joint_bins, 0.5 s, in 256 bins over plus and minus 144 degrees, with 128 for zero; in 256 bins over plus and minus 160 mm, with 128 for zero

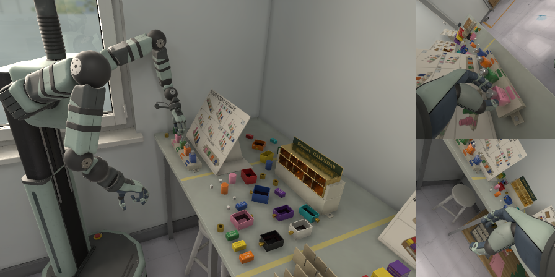R joints 119 10 -30 127 -57 18 -76, 383 -238 100, 0 -1 -100, 74 68 -1, 48, tips 13 9 105, 20 69 105, 6 70 105, -8 33 55. L joints 120 34 -31 108 -49 -6 -85, 392 352 80, -1 -1 -100, -67 74 0, 27, tips 13 -19 105, 20 -59 106, 6 -59 105, -9 -34 55. Torso joints 816. Base. Camera 710 -904 708, -11 88 -46, 99 14 2

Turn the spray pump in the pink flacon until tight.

128 128 128 128 128 128 128 153 128 128 128 128 128 128 128 128 128 128 128 128 131 125 135 144 147 165 167 88 128 128 128 128 128 128 128 128 128 128 128 129 128 128 128 128
